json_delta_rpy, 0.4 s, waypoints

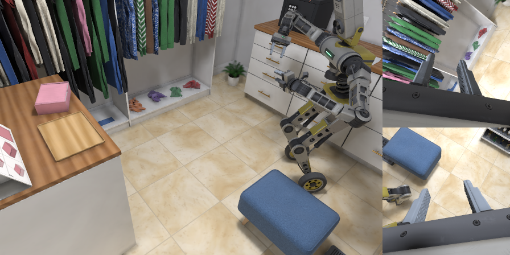R 399 -79 1036, 28 59 -76, 96 -17 21, 60. L 459 171 1015, 34 -93 -12, -33 0 -95, 40. Base. Camera 985 1473 1676, -4 -78 -63, -100 1 4

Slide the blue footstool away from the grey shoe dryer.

{"right": {"position": {"x": 0.0, "y": -0.5, "z": 0.0}, "rotation": {"roll": 0.1, "pitch": -0.1, "yaw": -0.5}}, "left": {"position": {"x": 0.2, "y": -0.7, "z": 0.0}, "rotation": {"roll": 0.3, "pitch": 0.0, "yaw": -0.1}}, "base": {"forward": -30.9, "left": -3.3, "turn_left": 14.3}}
